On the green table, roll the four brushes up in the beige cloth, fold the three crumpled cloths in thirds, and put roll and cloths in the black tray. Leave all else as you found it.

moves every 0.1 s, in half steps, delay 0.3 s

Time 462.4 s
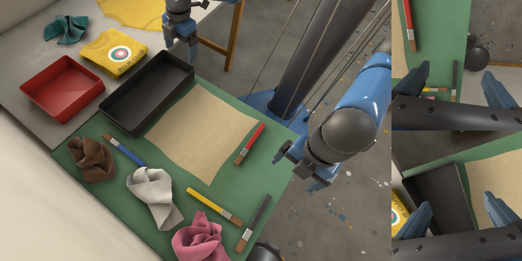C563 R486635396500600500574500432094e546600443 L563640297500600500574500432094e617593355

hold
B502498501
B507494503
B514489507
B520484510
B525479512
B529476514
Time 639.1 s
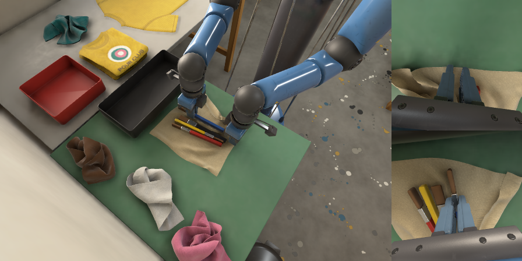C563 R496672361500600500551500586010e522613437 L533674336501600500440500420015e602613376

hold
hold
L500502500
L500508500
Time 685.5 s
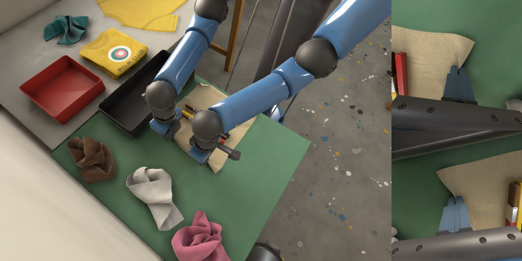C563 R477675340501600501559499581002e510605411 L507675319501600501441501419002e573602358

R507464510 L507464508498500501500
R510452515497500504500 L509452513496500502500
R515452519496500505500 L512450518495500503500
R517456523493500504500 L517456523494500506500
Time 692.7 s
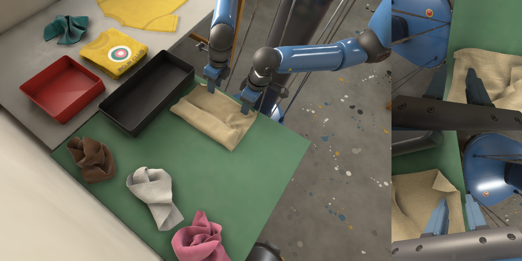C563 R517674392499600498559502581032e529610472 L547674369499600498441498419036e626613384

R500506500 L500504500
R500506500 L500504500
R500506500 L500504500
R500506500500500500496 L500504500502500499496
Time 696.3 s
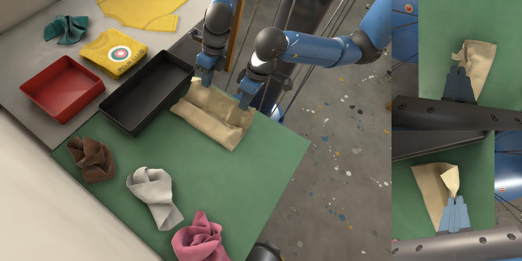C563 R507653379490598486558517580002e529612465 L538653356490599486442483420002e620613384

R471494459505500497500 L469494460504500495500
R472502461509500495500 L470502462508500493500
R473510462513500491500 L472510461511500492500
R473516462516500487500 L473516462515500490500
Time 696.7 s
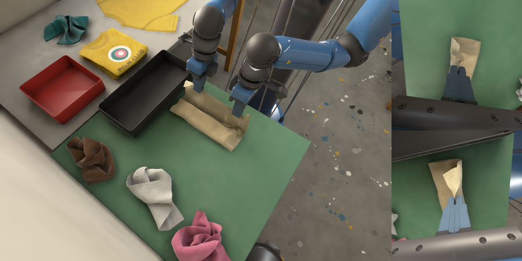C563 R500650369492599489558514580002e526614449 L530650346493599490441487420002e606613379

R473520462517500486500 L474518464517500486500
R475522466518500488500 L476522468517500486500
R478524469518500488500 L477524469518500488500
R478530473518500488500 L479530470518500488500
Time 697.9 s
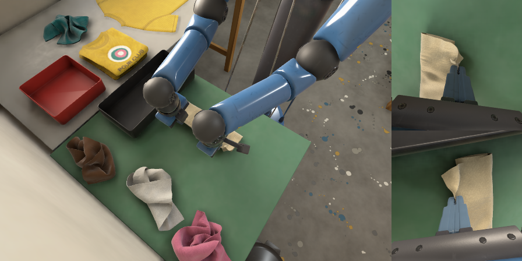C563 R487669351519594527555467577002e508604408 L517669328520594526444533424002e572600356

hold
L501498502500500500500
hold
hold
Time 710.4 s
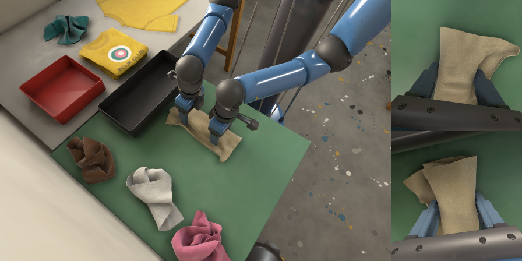C563 R495674361500600499559500581064e522613436 L521674341500600500441500419065e594611374

hold
L500500500500500500497
hold
R500498500500500500497 L500500500500500500497
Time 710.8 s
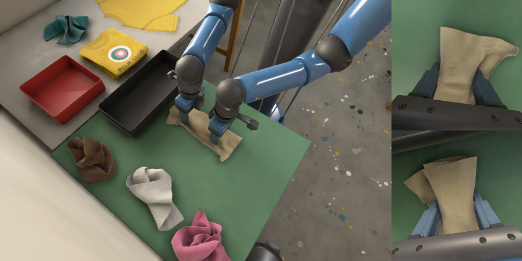C563 R495674361500600499559500581058e522613436 L521674341500600500441500419059e594611374

hold
R500500500500500500497 L499500498500500500497
hold
hold
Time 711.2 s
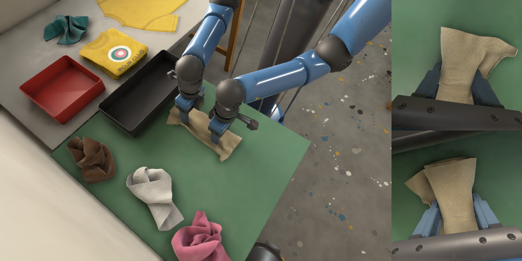C563 R495674361500600499559500581055e522613436 L521674341500600500441500419054e594611374

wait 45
R500500500500500500497 L500498500500500500497
hold
hold
hold
R500500500500500500497 L500500500500500500497
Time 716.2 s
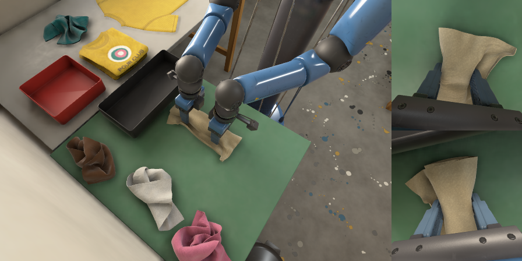C563 R495674361500600499559500581052e522613436 L521674341500600500441500419051e594611374

hold
R500500500500500500497 L500500500500500500497
hold
R500500500500500500497
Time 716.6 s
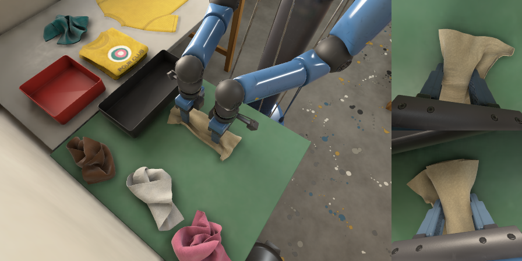C563 R495674361500600499559500581047e522613436 L521674341500600500441500419045e594611373

hold
hold
hold
hold
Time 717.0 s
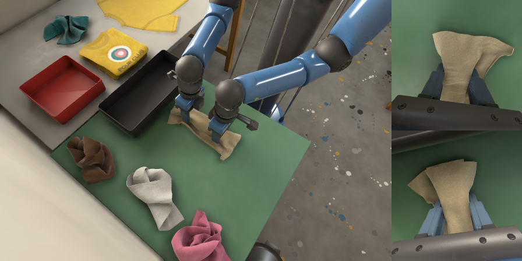C563 R495674361500600499559501581043e522613436 L521674341500600500441500419043e594611373

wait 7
L500500500500500500497
hold
hold
L500500500498500501497
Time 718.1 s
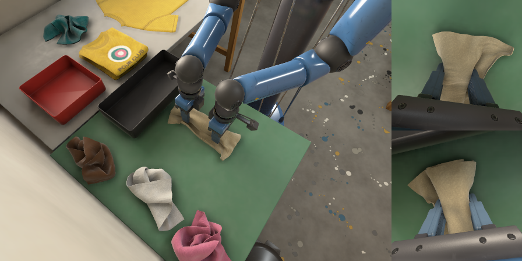C563 R495674361500600499560501580043e522613436 L521674341500600500441500419043e594611373

hold
R499500498
hold
hold
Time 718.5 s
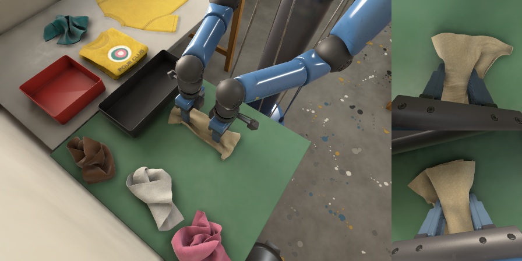C563 R495674361500600499560500580043e522613436 L521674341500600500440500420040e594611374

hold
hold
hold
hold
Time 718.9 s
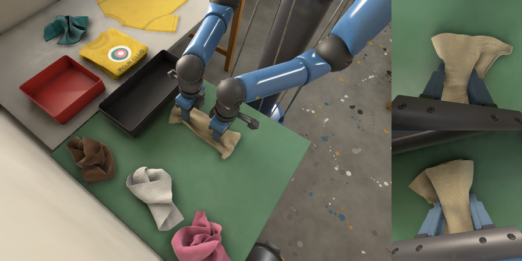C563 R495674361500600500560500580043e522613436 L521674342500600500440500420040e594612374

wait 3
R501482502 L501484502
R507466508 L505466509
R512468514 L510468515
R517478523500500500497 L517478523
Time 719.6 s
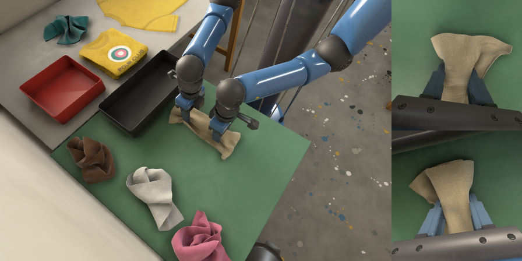C563 R495674361500600500560500580044e522613436 L521674342500600500440500420041e594611374

R522482529 L522484531
R526486536 L527486538
R531490540500500500497 L529490541
R532494542 L530494543502498499497
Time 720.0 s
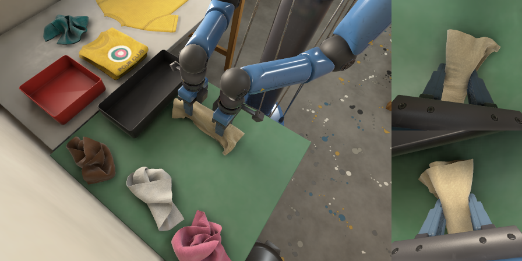C563 R499667366500600500560500580041e524614442 L525667346500600499440499420040e599613377

R529496541500500500497 L529494541
R527496538 L526496536
R523498531502500499497 L522496529
R517498523 L517498523
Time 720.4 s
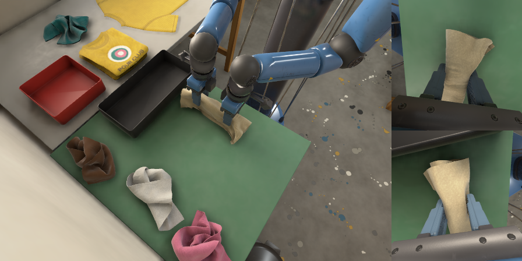C563 R505666374500600499560501580035e526614449 L531666355500600500441500419039e605613379

R509498513499498498497 L508498511
L502500504
R500500500502500499497
hold
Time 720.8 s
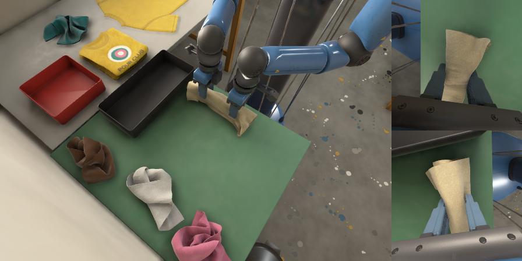C563 R509665380500600500560500580030e528613457 L535665361500600500440500420039e612614382

R500500500500500500497
hold
R501500502500500500497
hold
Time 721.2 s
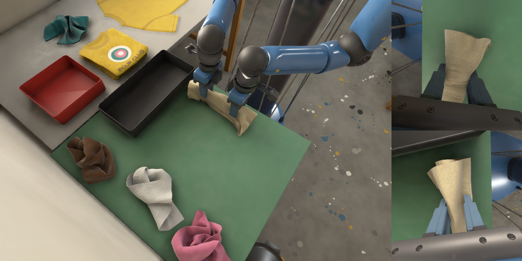C563 R509665380500600500559500580025e528613457 L535665361500600500440500420039e612614382

R501500502500500500497
hold
R500500500500500500497
hold
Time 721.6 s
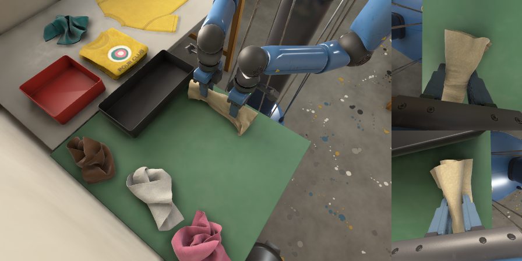C563 R509665380500600499560500580022e528613458 L535665361500600500440500420040e612614382

L499498498501498502500
R501500502
hold
hold
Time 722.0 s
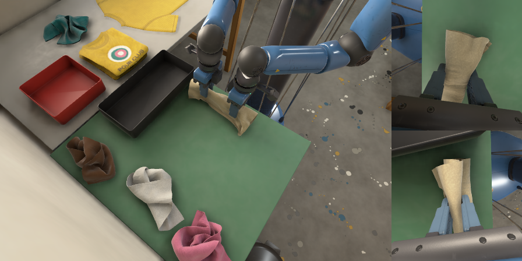C563 R509665380500600499560500580021e528613457 L535665361500600500440500420040e612614382

hold
hold
hold
hold
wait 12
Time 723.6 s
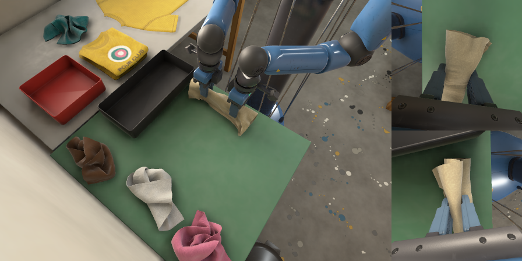C563 R509665380500600499560500580021e528613458 L536665361499600500440500420040e613614382

hold
hold
hold
hold
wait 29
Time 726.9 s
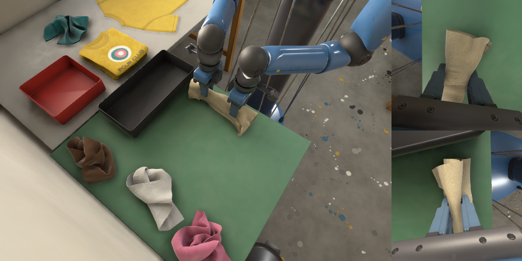C563 R509665380500600499560500580021e528613458 L536665361499600500440500420040e613614382

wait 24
R510500515 L508498511
R521498530 L519498526
R526498536 L525498534
R527498538 L526498536
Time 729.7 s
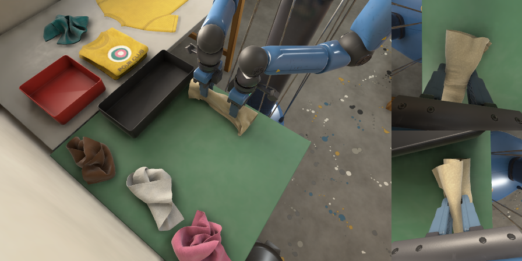C563 R509665380500600499560501580021e528613459 L536665361499600500440500420040e614614382

R526498536 L523498533
R521500530 L520500528
R512502518 L511502517
R506506506 L503504505
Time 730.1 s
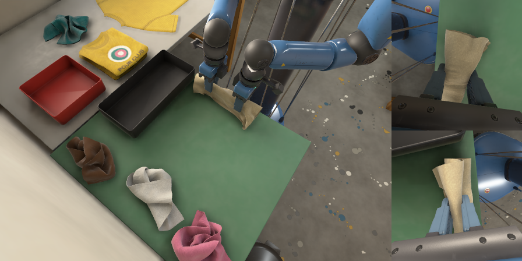C563 R514665387500600499560501580021e529611465 L541665368499600500440499420039e619613383

R497512495 L493512492
R490516485 L486518483
R483514477 L482518476
R482510476 L481512474
